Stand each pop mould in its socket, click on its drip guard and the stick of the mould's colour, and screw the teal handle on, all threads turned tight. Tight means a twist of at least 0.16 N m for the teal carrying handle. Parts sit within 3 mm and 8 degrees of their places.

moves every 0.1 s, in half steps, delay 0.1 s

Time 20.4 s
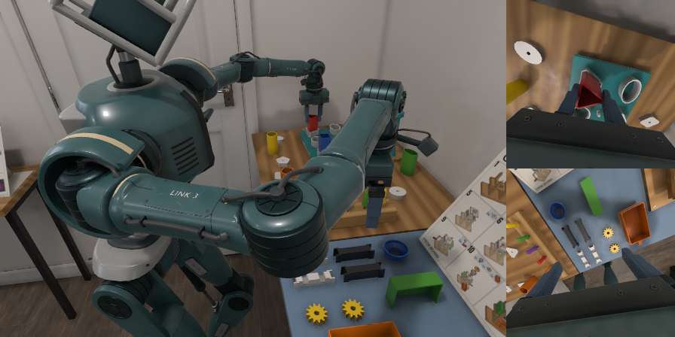C532 R547602377500600499488499401110e503557317 L550639565500600500599500512041e482572535

L500504500501500498515
L500506500
hold
hold
hold
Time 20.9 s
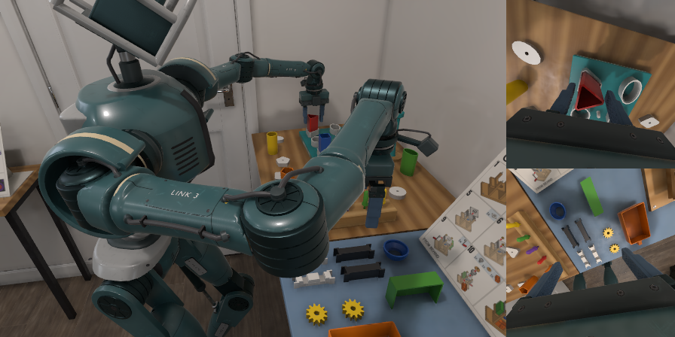C532 R547602377500600499488499401110e503557317 L550640565501600500599499512056e482572535

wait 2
L500472500
L497446497500500500507
L471446484
L444460473499498502500
L421478464499496502500
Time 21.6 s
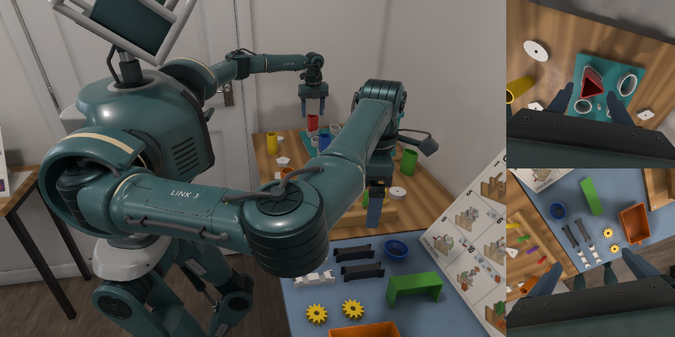C532 R547602377500600499488499401110e503557317 L547631563501600500599499512063e477569538

L410494454500494500500
L404504452
L406504452497496501500
L406504452497494501500e409482502
L408506453497494501500e411488496
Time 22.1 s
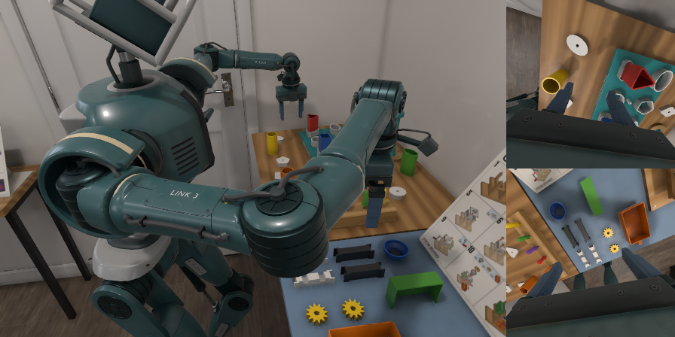C532 R547602377500600499488499401110e503557317 L524629551501600501599499516063e450563543

L423516460497496501500
L439528467499496502500
L466532482
L489528494
L498518499
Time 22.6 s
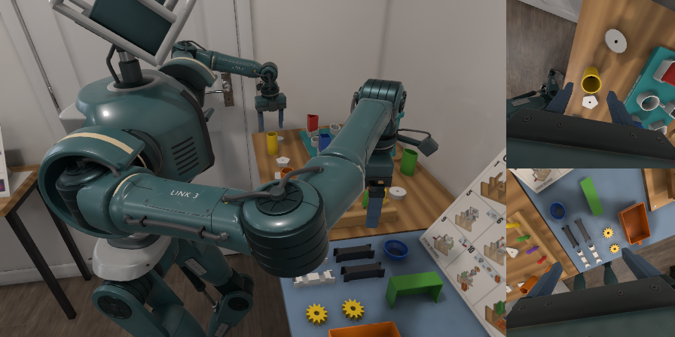C532 R547602377500600499488499401110e503557317 L506634541501600501598499520063e433560541

L500508500
hold
hold
hold
L503520503498502499500
L504538506
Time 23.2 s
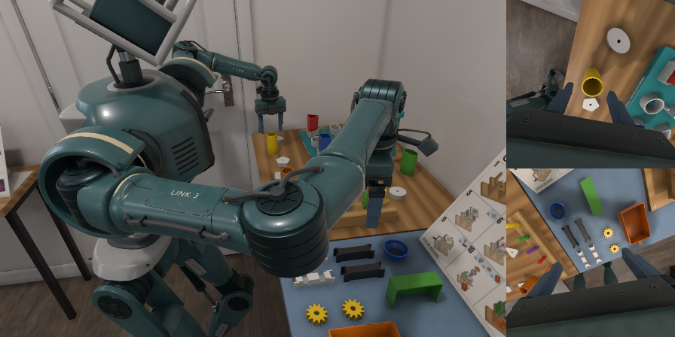C532 R547602377500600499488499401110e503557317 L506636541500600500598500520063e434560541

L503540505499502502500
L500532500500502500460
L500520500500500500460
L500508500500500500460
L500502500500500500460
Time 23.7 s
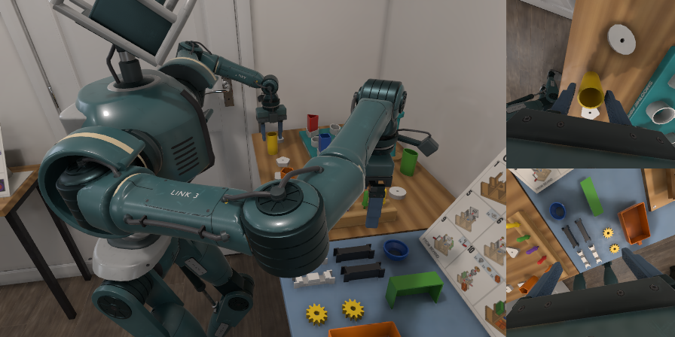C532 R547602377500600499488499401110e503557317 L506645542500600499598500519049e438560542

L500500500500500500460
L500500500500500500490
L500500500500500500490
L500500500500500500490
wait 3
L508474501
L523450499
L556450497500502500500
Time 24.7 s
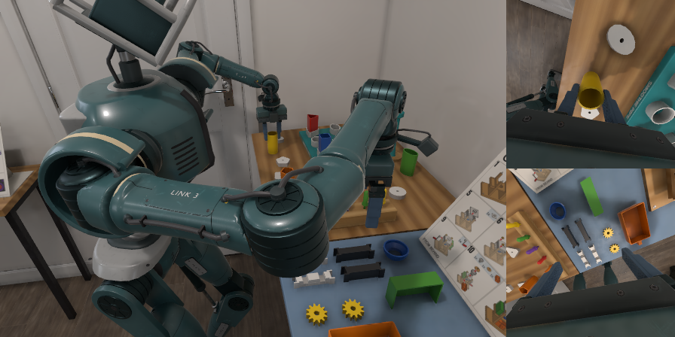C532 R547602377500600499488499401110e503557317 L507643542500600499598500519041e437560542

L587460497500504500500
L604466498502506501500
L606466499503506499500
L602464498501504498500
L602466498501504498500
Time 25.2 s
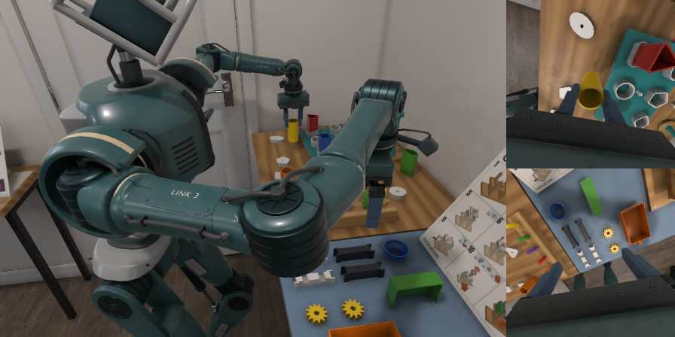C532 R547602377500600499488499401110e503557317 L530631542500600500599500515041e456564543

L591482498503504499500
L575500497503504499500
L544514500
L514524502
L499520502
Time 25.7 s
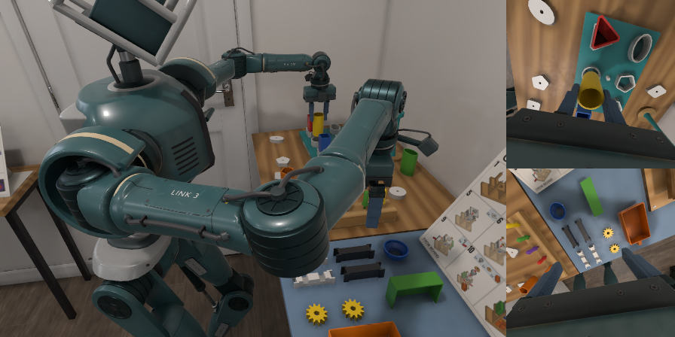C532 R547602377500600499488499401110e503557317 L551628542500600500599500512041e477569538

L498508499
hold
hold
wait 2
L498502499497500501500
L498506499497500503500
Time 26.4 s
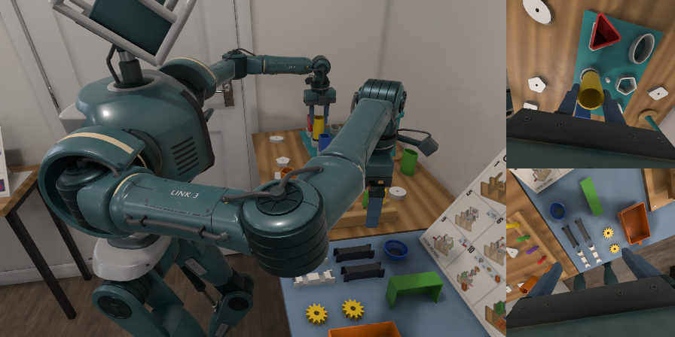C532 R547602377500600499488499401110e503557317 L551631542501600500599499512041e477569538

L500514500
L500520500e502494501
L498522499e503498499
L500522500e504502499
L500524500e501504498
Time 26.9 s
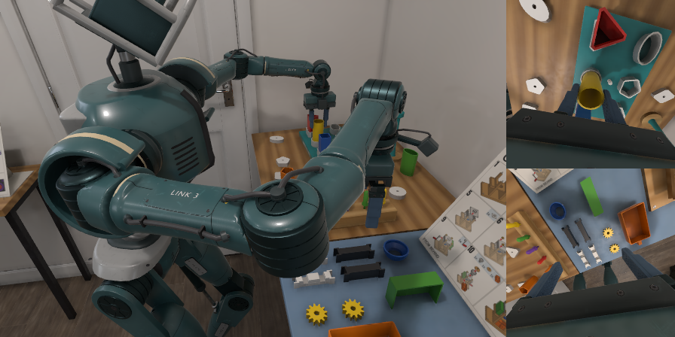C532 R547602377500600499488499401110e503557317 L551635542499600499599501512041e477569537

L500518500
L498512499
L500506500
hold
hold
L500502500500500500515
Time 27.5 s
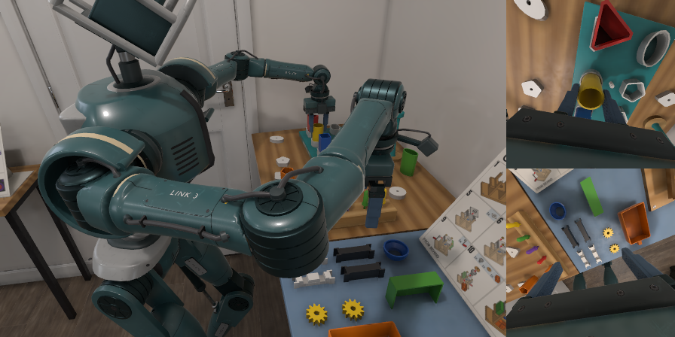C532 R547602377500600499488499401110e503557317 L551639542499600499599501512041e478570537

L500504500
hold
hold
hold
hold
L500472500
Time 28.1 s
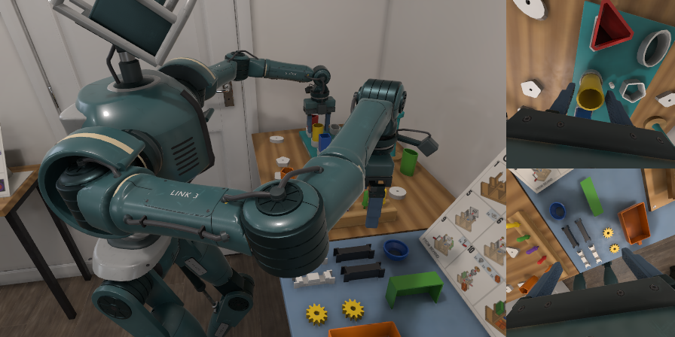C532 R547602377500600499488499401110e503557317 L551639542499600499599501512056e478570537

L497444495500500500507
L482446471504500501500
L467460441506500500500
L456478422508500501500
L451494412510498503500
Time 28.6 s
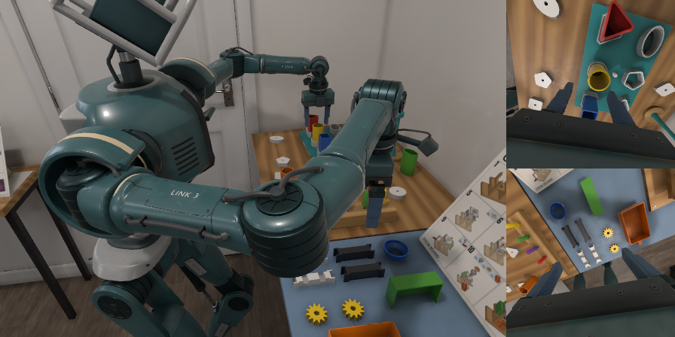C532 R547602377500600499488499401110e503557317 L548629535500600502599500512063e473568539

L448502409510498503500
L448502409508500501500
L448502407508500501500
L448502407508498501500
L448502407510498503500
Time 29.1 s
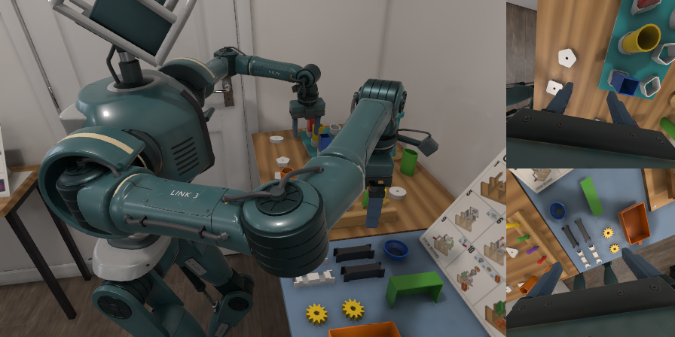C532 R547602377500600499488499401110e503557317 L534628510499599511599500512063e470568540

L448500407510500503500
L448500407508500501500e548506482
L449504412508498501500e560506471
L456514422508498502500
L464526438506500502500
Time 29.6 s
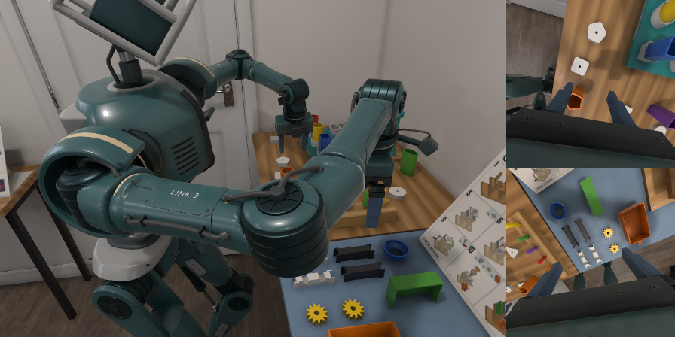C532 R547602377500600499488499401110e503557317 L519629482497598521599500514063e485571534

L480530464
L493528489
L500518500
hold
hold
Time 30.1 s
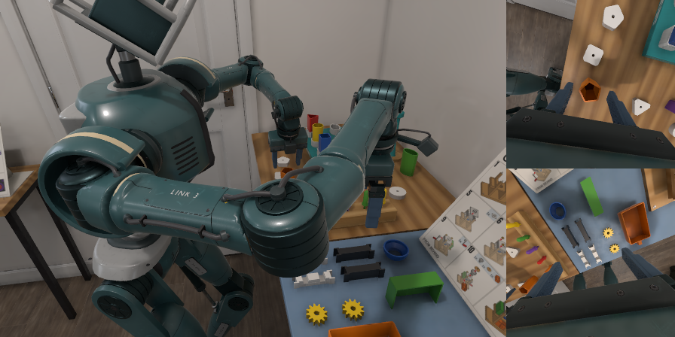C532 R547602377500600499488499401110e503557317 L515635475497597523599500514063e489573531

L500500500
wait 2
L500522500502498501500
L501542498
L501544498
L498536499500500500460
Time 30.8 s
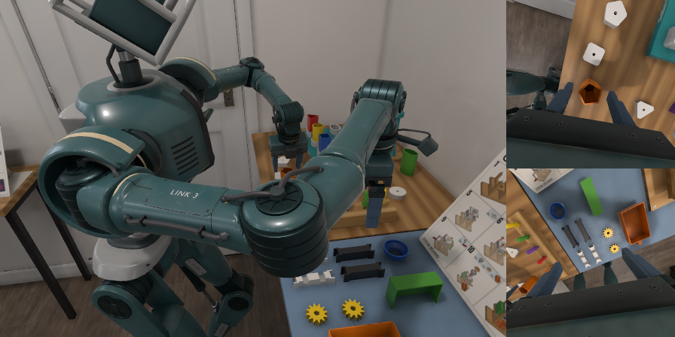C532 R547602377500600499488499401110e503557317 L516640475496597524599500515063e490575530

L498522499500500500460
L500508500500500500460
L502502501500500500460
L500500500500500500460
L500500500500500500490
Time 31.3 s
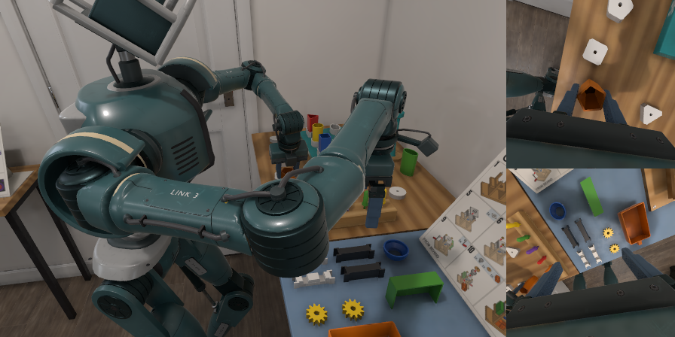C532 R547602377500600499488499401110e503557317 L516645475496597524599500515043e490577530

L500500500500500500490
L500500500500500500490
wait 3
L510476503500502500500
L523456507500504500500
L553460519498510499500
L582472531498516499500
L598478536500518500500
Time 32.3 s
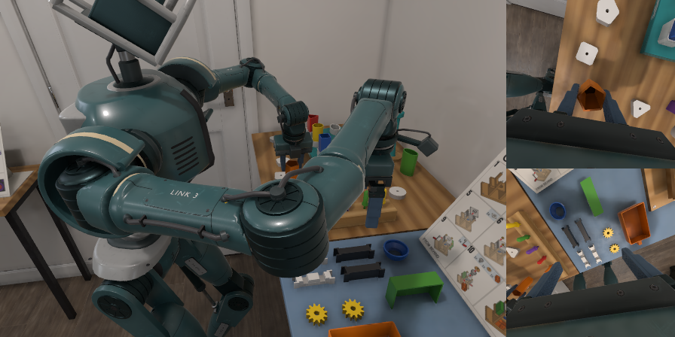C532 R547602377500600499488499401110e503557317 L521638477497597523599500511042e490575531

L599480537500518500500
L599482537500518500500e521484488
L599482537499520497500e525488483
L597480544499520497500e522490484
L591480551501520498500e520492485
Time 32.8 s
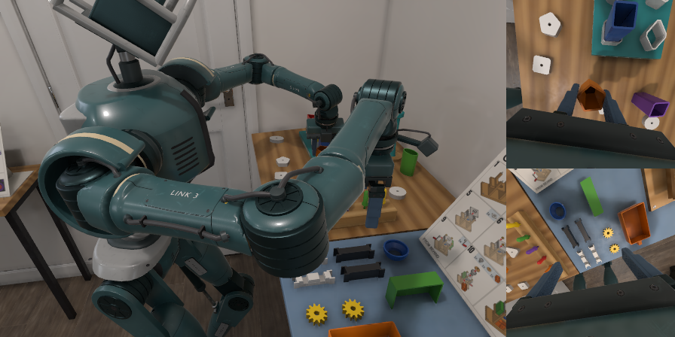C532 R547602377500600499488499401110e503557317 L551632489501598522600501491042e496571527

L577482565501520498500
L564482580501522498500
L547484593501520498500
L535486600501520498500
L526488601503520499500
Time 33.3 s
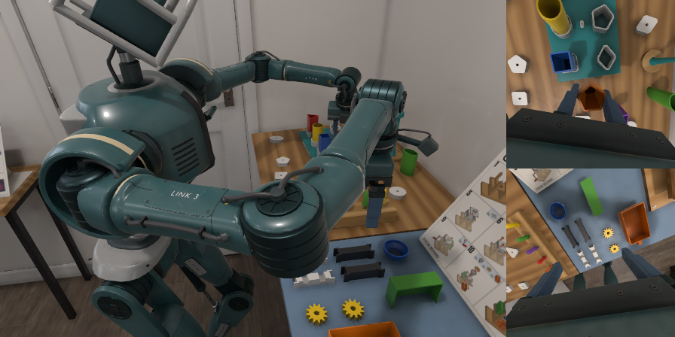C532 R547602377500600499488499401110e503557317 L568628509506598521597500474042e496570527

L525488603503518499500
L526488601501518498500
L524490600503518499500
L519502588502516501500
L515516568502514501500
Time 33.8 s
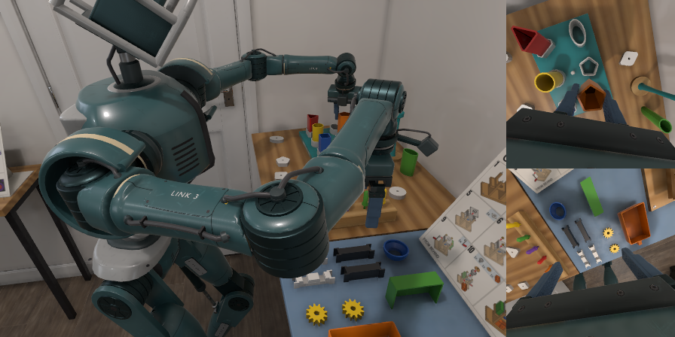C532 R547602377500600499488499401110e503557317 L574624537510597521590500457042e494569529

L511526537
L505526510
L500518500
L498508499
hold
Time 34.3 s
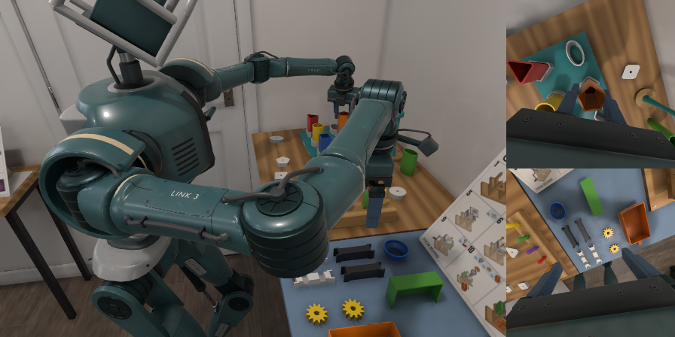C532 R547602377500600499488499401110e503557317 L576630547511597521587500452042e496571527

hold
hold
L501504498501500498500
L501510496
L499516497
L499520497
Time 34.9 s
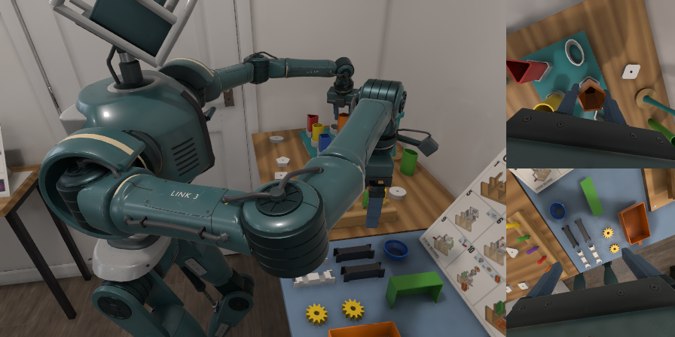C532 R547602377500600499488499401110e503557317 L576631546512597522587500452042e495571527

L500524500
L500524500
L500522500
L500518500
L501510498
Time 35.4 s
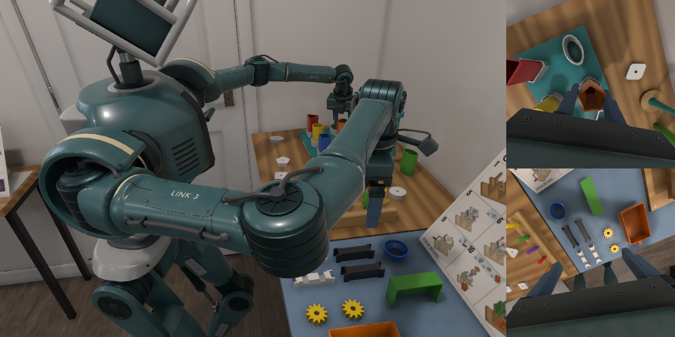C532 R547602377500600499488499401110e503557317 L576637546512597522587500452042e495574527

L501506498
L500504500500502500500
L500502500
hold
hold
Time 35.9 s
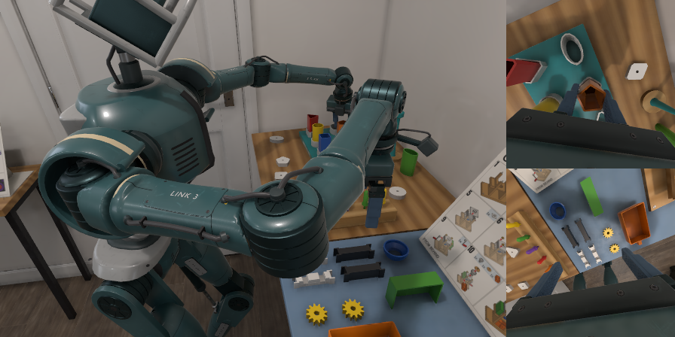C532 R547602377500600499488499401110e503557317 L576639546513597522587500451042e496574527

L500504500500500500515
hold
L500504500
hold
hold
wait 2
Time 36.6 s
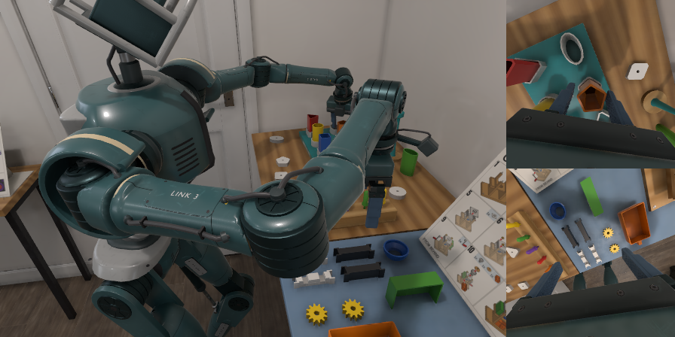C532 R547602377500600499488499401110e503557317 L576639546512597522587500451057e496574527

L500472500
L500446494498498499500
L505446466496494501500
L510460432493488502500
L514480408491484503500e525486481
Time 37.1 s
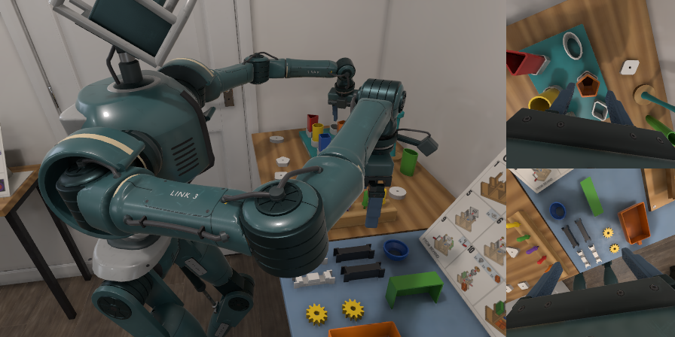C532 R547602377500600499488499401110e503557317 L577630541512597519589499454057e495571527

L515496396489480503500e527494475
L514502393489480503500
L514504393488480504500
L514502393488480504500
L514502393488480504500
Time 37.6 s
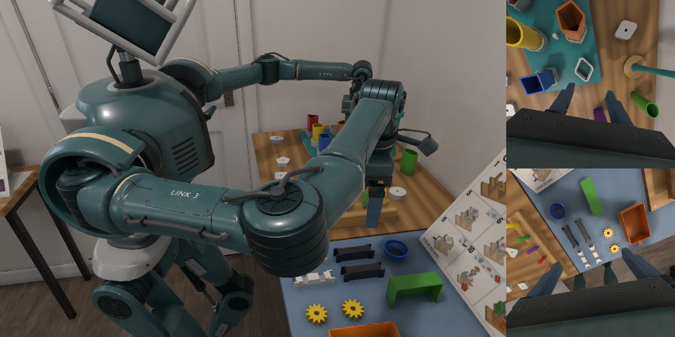C532 R547602377500600499488499401110e503557317 L582629512506599511596497472057e504571520

L515502391488482504500
L513504395490482505500
L511516409492482506500
L509528427492486504500
L506530462
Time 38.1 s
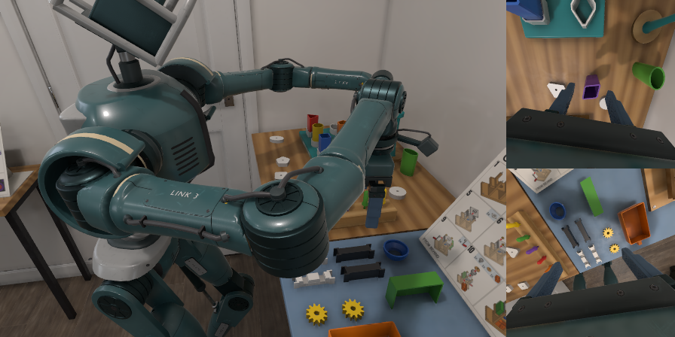C532 R547602377500600499488499401110e503557317 L586631484500600502599500489057e514573507

L502526488498498499500
L500518500
hold
hold
L500500500
hold
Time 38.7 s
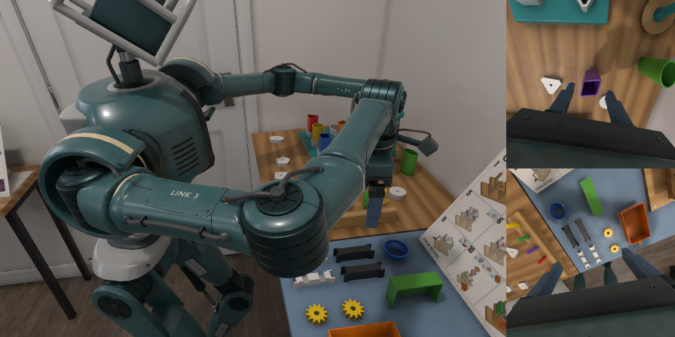C532 R547602377500600499488499401110e503557317 L586636481500600500600500491057e515576504

hold
L500520500
L499538497
L499542497
L500532500500498500460
L500520500500500500460
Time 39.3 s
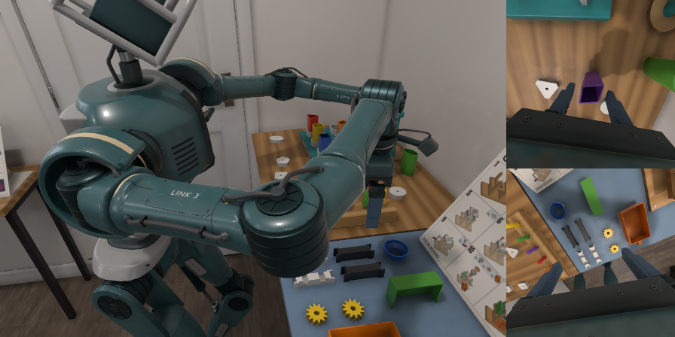C532 R547602377500600499488499401110e503557317 L586643481500600500600500491057e515578503

L500508500500500500460
L500502500500500500460
L500500500500500500464
hold
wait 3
L498474506500496500500
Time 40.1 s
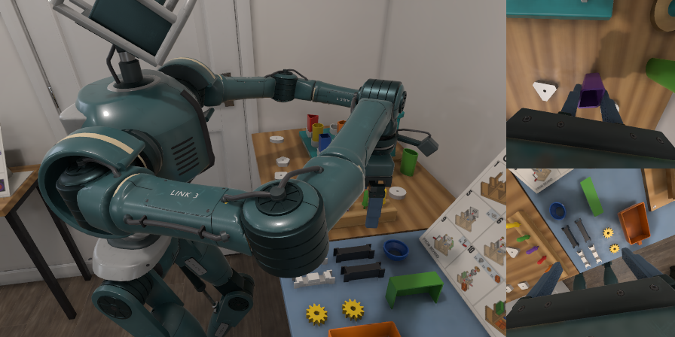C532 R547602377500600499488499401110e503557317 L586645481500600500600500491034e515580503

L498450514500490500500
L495452534498480499500
L491466552500470500500
L491470560500464500500
L491470560500464500500
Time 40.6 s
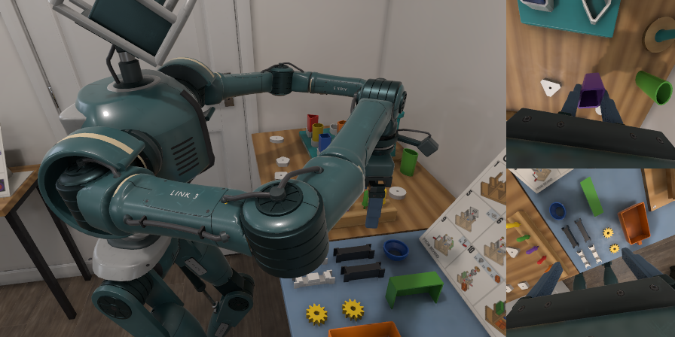C532 R547602377500600499488499401110e503557317 L585636488500600500600500506034e513576508

L490472562500464500500
L490476562500464500500
L490478562500464500500
L490480562500464500500
L490480564500464500500
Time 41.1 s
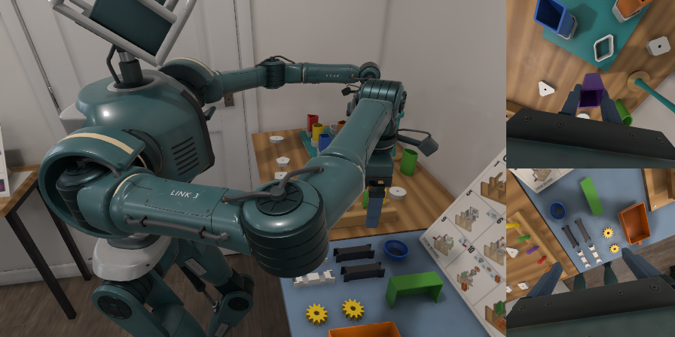C532 R547602377500600499488499401110e503557317 L582628505501600500591500541034e507572516

L490484564500466500500
L490498556500470500500
L494514544500474500500
L496524526
L498526508502496501500
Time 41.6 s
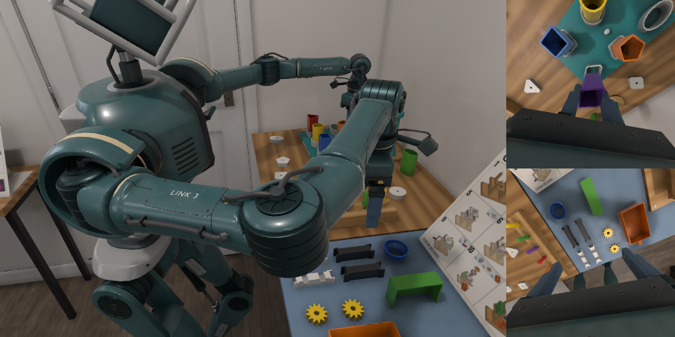C532 R547602377500600499488499401110e503557317 L579627521501600499575500567034e504572520

L500518500
hold
hold
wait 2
L501504498
L501508498
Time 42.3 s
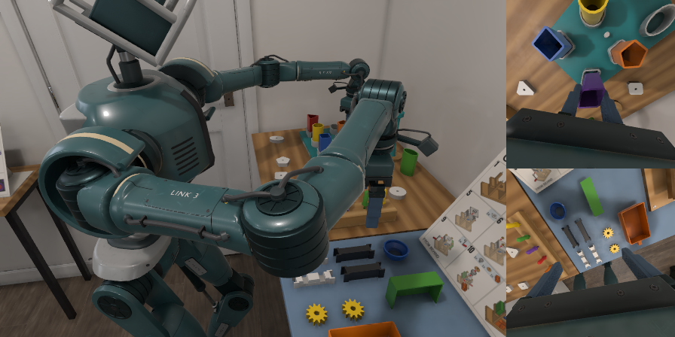C532 R547602377500600499488499401110e503557317 L579631522500600500573500568034e504573520

L500514500
L500518500
L500522500
L500526500
L500522500
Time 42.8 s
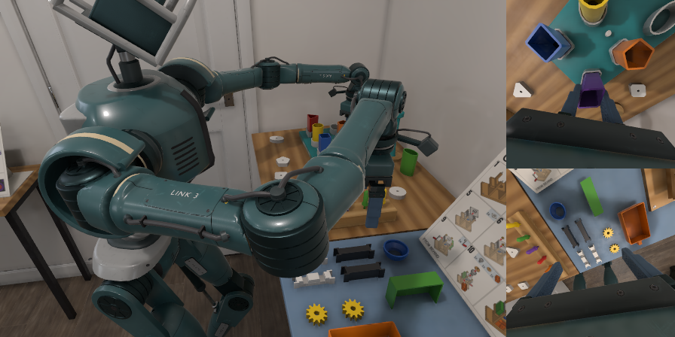C532 R547602377500600499488499401110e503557317 L579635522500600500573500568034e504574519

L500518500
L501512498
L501506498
hold
hold
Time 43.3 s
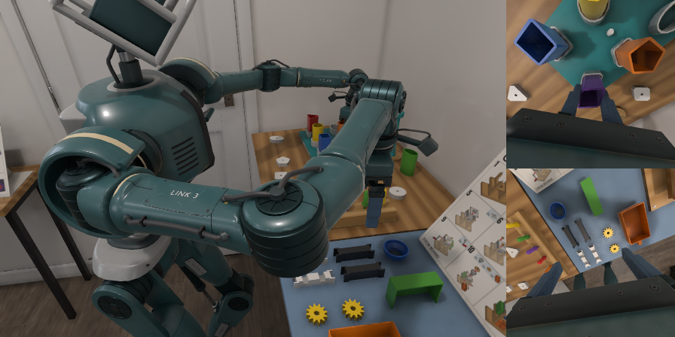C532 R547602377500600499488499401110e503557317 L579639522500600500573500568034e504576519

L500504500498500499515
hold
hold
hold
hold
hold
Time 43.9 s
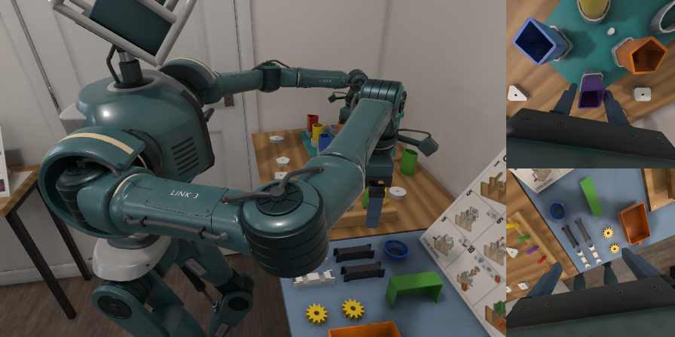C532 R547602377500600499488499401110e503557317 L579639522500600499573500568049e504576519

hold
L500478500
L501452498
L501434484
L503430465
L504442449e508474494
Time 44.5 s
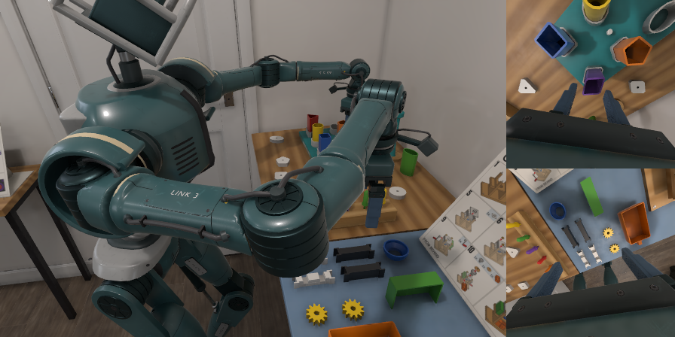C532 R547602377500600499488499401110e503557317 L579628519501600499573500568049e503573520

L505456441e514478490
L504468449
L502480467
L502488482
hold
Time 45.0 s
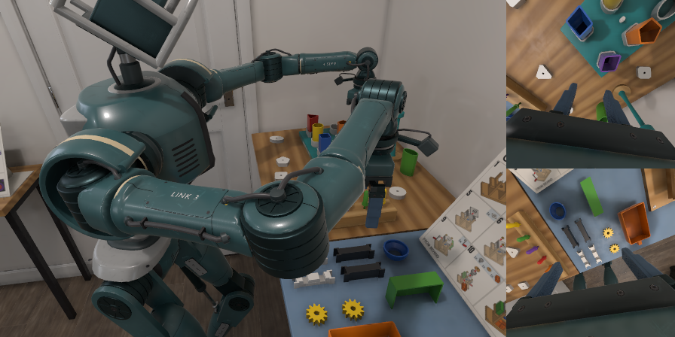C532 R547602377500600499488499401110e503557317 L580618507501600499573500568049e506568518

hold
hold
B499501498
B498505492
B497511483
B497517474
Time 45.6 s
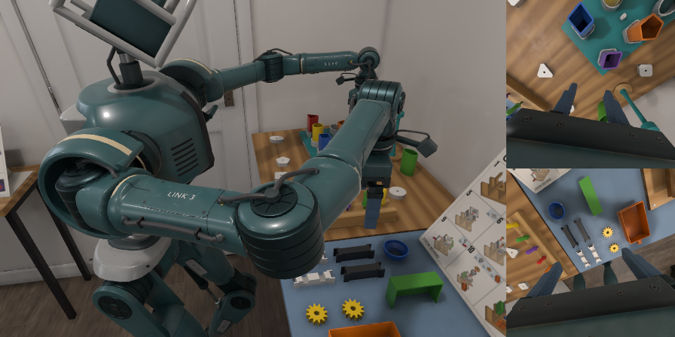C532 R546602377500600499486499401110e502557318 L581618505500600499575500567049e507568518

B496523466
B495527459
B494530453
B494532449
L500500500502500500500 B494534447
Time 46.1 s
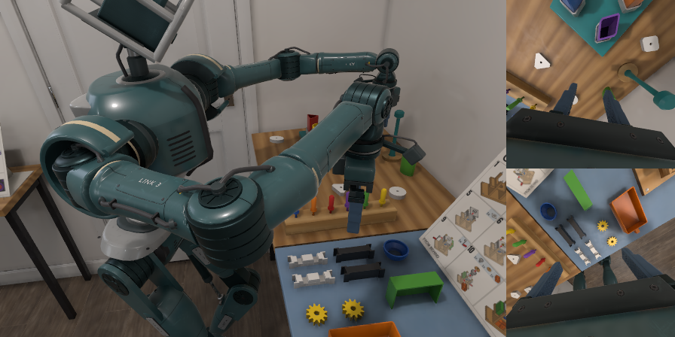C532 R539602374500600499471499404110e488557322 L594618496500600499584500555049e521568519

B494535446
B494535446
B494533448
B494531452
B495528457
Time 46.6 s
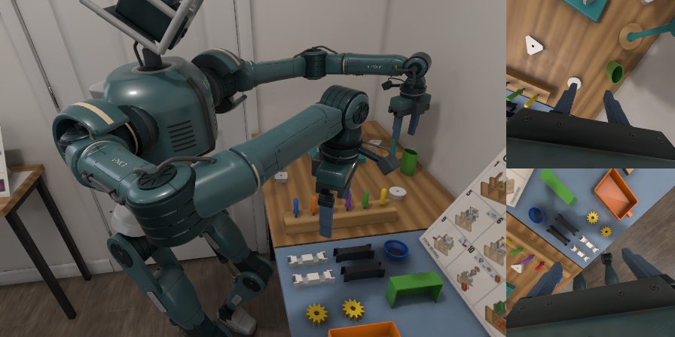C532 R529602371499600500452499412110e469557331 L608618479500600500593500536049e542568517

B495524462
B496519470
B497514479
B499508488
hold
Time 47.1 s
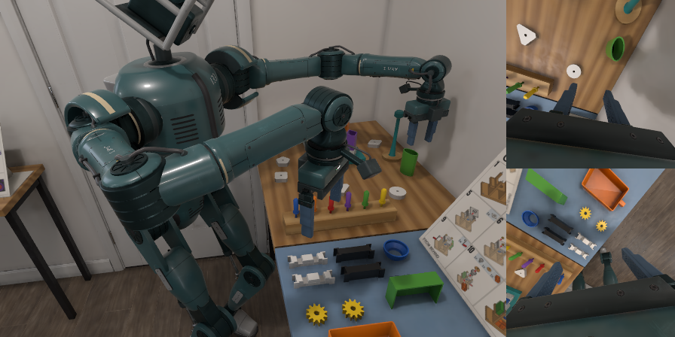C532 R524602371499600500442499418110e457557339 L615618469500600500597500525049e554568514

hold
hold
hold
hold
hold
L506512523493494497504e494496525
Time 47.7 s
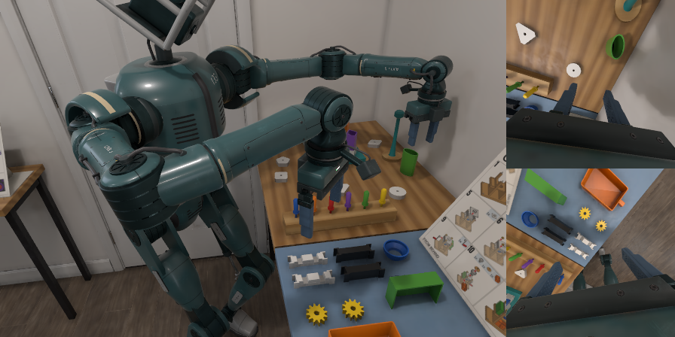C532 R524602371499600500442499419110e457557339 L615618468500600500597500525049e555568514

L515524548487486494500
L521534569480480491500
L525542579476476492500
L523546571477478494500
L518550556481484495500
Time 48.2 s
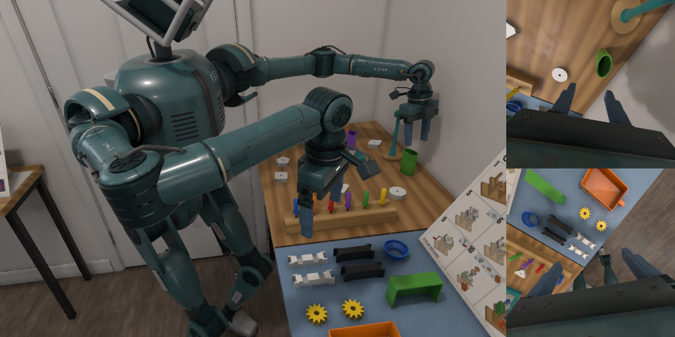C532 R524602371499600500442499419110e457557339 L620627485508599485591499540053e550570527

L510544533489490496500
L504534511
L500518500
L500508498
hold
